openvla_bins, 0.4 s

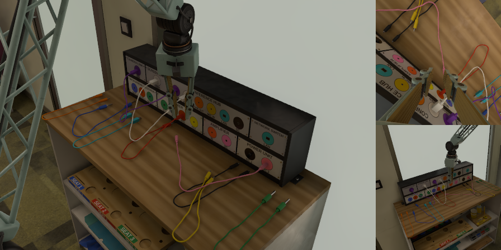R -23 -49 1253, 4 77 64, -98 -9 16, 31. Base. Camera 817, 0 -83 -56

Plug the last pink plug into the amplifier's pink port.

111 158 176 128 97 106 45 128 128 128
